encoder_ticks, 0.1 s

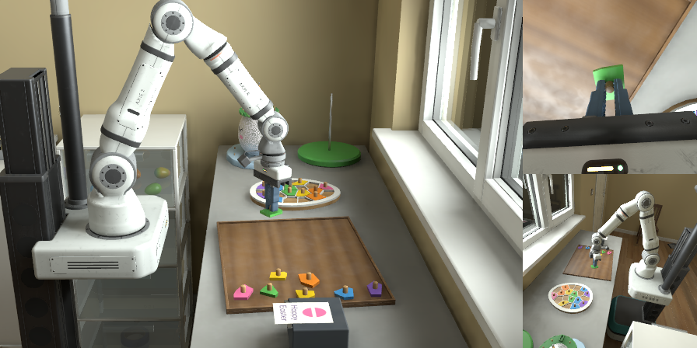R joints -10 19 125 -1 36 -24, 465 67 87, 0 -1 -100, -56 83 -1, 11. Torso joints 409. Camera 407 -1610 809, 2 94 -35, 100 -2 0
1938,2259,3474,2039,2461,1775,11,409

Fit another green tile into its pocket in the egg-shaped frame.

1852,2300,3408,2048,2485,1677,0,409
